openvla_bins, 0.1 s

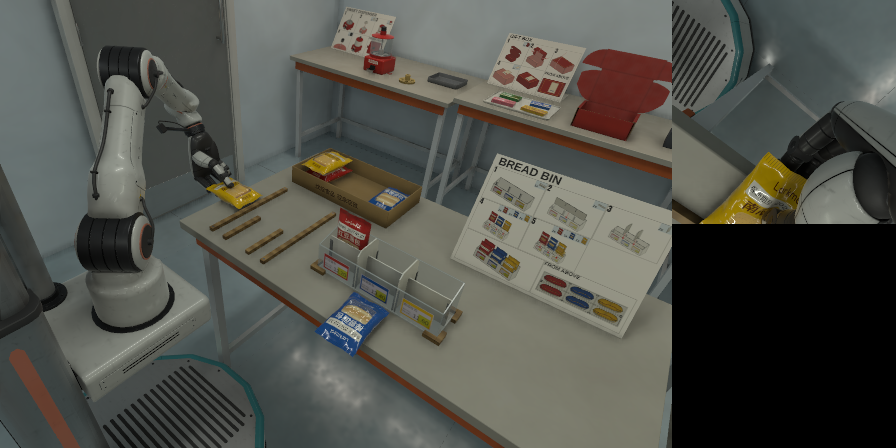R -344 -112 1315, 74 64 -21, -35 63 70, 15, tips 21 45 178, 34 80 179, 9 82 179, -14 58 92, -30 56 83. Base. Camera 723, 7 -81 -59

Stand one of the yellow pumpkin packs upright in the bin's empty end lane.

128 125 126 133 124 134 0 128 128 128 128 128 128 128 128 128 128 128 128 128 128 128 128 128 128
